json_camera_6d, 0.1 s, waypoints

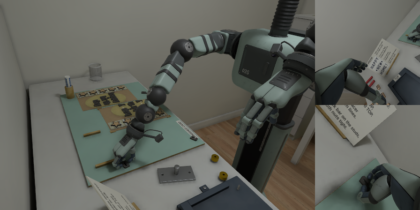R -117 215 759, -4 86 51, -77 29 -56, 12, tips 14 22 90, 14 57 91, 5 36 61, -8 34 55. L 200 41 420, -5 86 51, 87 -21 44, 81, tips 13 10 103, 18 -89 104, 3 -89 105, -11 -90 102. Base. Camera 584, 5 -86 -50
{"right": {"position": [-0.117, 0.215, 0.759], "rotation": [0.633, 0.417, -0.652, -0.773, 0.292, -0.564], "gripper": 0.012, "thumb": [0.014, 0.022, 0.090], "index": [0.014, 0.057, 0.091], "middle": [0.005, 0.036, 0.061], "ring": [-0.008, 0.034, 0.055]}, "left": {"position": [0.200, 0.041, 0.420], "rotation": [-0.486, -0.463, 0.741, 0.873, -0.212, 0.440], "gripper": 0.081, "thumb": [0.013, 0.010, 0.103], "index": [0.018, -0.089, 0.104], "middle": [0.003, -0.089, 0.105], "ring": [-0.011, -0.090, 0.102]}, "base": [0.000, 0.000, 0.000]}

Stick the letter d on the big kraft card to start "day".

{"right": {"position": [-0.117, 0.219, 0.761], "rotation": [0.627, 0.419, -0.657, -0.777, 0.286, -0.560], "gripper": 0.017, "thumb": [0.014, 0.019, 0.090], "index": [0.014, 0.060, 0.092], "middle": [0.005, 0.036, 0.062], "ring": [-0.009, 0.034, 0.055]}, "left": {"position": [0.200, 0.040, 0.421], "rotation": [-0.486, -0.462, 0.742, 0.873, -0.211, 0.441], "gripper": 0.081, "thumb": [0.013, 0.010, 0.103], "index": [0.018, -0.089, 0.104], "middle": [0.003, -0.089, 0.105], "ring": [-0.011, -0.090, 0.102]}, "base": [0.000, 0.000, 0.000]}
